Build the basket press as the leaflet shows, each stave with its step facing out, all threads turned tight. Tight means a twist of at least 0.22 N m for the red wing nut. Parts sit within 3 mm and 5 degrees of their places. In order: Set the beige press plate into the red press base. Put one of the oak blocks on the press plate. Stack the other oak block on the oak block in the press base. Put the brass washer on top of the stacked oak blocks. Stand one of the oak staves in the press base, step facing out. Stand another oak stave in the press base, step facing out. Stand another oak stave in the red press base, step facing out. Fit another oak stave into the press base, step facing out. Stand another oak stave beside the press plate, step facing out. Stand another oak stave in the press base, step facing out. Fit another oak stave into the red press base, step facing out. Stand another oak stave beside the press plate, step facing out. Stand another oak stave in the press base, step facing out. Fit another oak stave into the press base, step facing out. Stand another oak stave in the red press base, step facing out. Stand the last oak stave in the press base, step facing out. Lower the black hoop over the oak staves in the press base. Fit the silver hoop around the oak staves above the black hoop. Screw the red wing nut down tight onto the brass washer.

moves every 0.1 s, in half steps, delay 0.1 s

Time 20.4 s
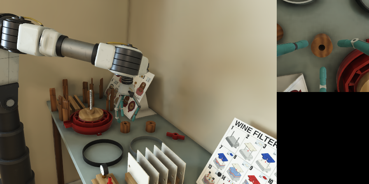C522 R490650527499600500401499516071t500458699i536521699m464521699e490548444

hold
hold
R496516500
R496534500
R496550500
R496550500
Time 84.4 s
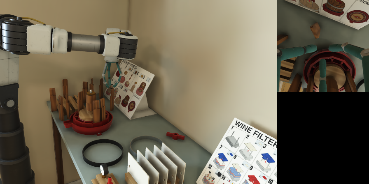C522 R464621580498600499532499405030t500479699i518510699m482511700e485545494

R501516532
R499506512
hold
hold
R496518500500498500500
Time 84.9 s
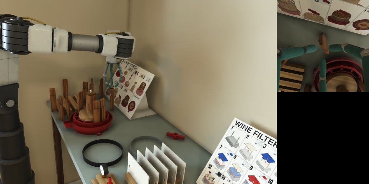C522 R465625588500600500524500403030t500479699i518510699m481511700e482547501

R496538500500496500500
R496554500
R496552502t500503500i498499500m503498500
R496538500t500505500i496498500m505497500
Rt500505500
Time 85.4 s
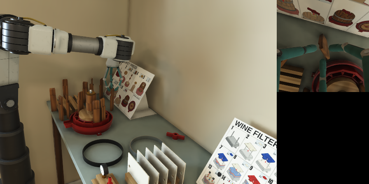C522 R465632588500600500526500403029t500479699i518510699m482510700e481551501

Rt500505500i496498500m505497500
Rt500505500i496497500m505497500
Rt500505500i496497500m505497500
Rt500505500i496497500m505497500
Rt500505500i500500499m505497500
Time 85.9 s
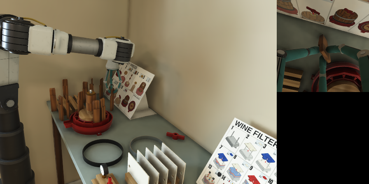C522 R465635588500600500526500404013t500488700i512507700m490505700e481552501

Rt500505500m501500500
Rt500506499i500500499m500501499
Rt500502499i494496499m506498498
Rt500505497i487492496m512494495
Rt500509496i481489493m517491493
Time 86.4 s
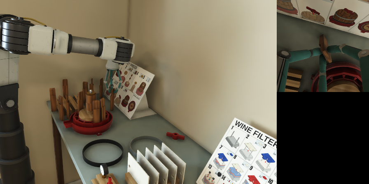C522 R465635588500600500526500404008t500493699i513508700m493504699e481552501

Rt500511495
R496492500m515495494
R494466499500504500500t500510496
R490432495498512498500i484490493
R473402483498528498500t500509497i484489493
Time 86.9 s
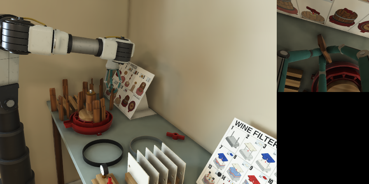C522 R465634588500600500526500403004t500494698i512507700m495501699e481551501

R453390465496544498500
R427408445496558498500
R406436427496566496500m515496494
R393468416496570496500
R386488411496570496500
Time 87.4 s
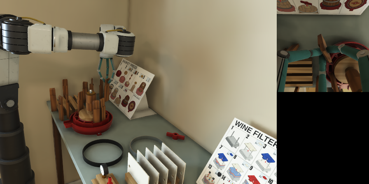C522 R456616580501600498496498400004t500494698i512507700m495502699e483543498

R388500409496564496500
R393508416496554498500e503506490
R416516434496538498500m516497494e500508496
R444522457498522500500
R470520477
